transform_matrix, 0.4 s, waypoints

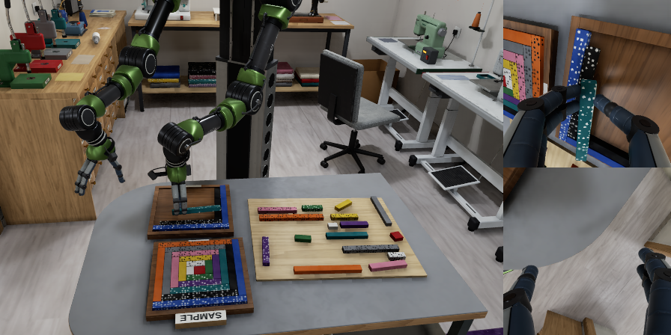R 685 -99 97, 20 2 -98, 96 -22 19, 126, tips 0 -75 146, 12 74 147, -12 74 147. L 636 165 68, 25 22 -94, -71 -61 -33, 15, tips 0 17 145, 12 -16 147, -12 -16 147. Base. Camera 1437 773 828, -77 -36 -52, -45 89 4
right matrix: 0.212 0.956 0.204 0.685 0.975 -0.221 0.023 -0.099 0.067 0.194 -0.979 0.097; gripper: 0.126; thumb: 0.000 -0.075 0.146; index: 0.012 0.074 0.147; middle: -0.012 0.074 0.147
left matrix: 0.653 -0.714 0.253 0.636 -0.758 -0.615 0.219 0.165 -0.001 -0.335 -0.942 0.068; gripper: 0.015; thumb: 0.000 0.017 0.145; index: 0.012 -0.016 0.147; middle: -0.012 -0.016 0.147
base: 0.000 0.000 0.000

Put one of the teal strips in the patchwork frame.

left matrix: 0.538 -0.790 0.294 0.640 -0.843 -0.504 0.189 0.144 -0.001 -0.349 -0.937 0.065; gripper: 0.000; thumb: 0.000 0.009 0.142; index: 0.012 -0.009 0.144; middle: -0.012 -0.008 0.144
base: 0.000 0.000 -0.001
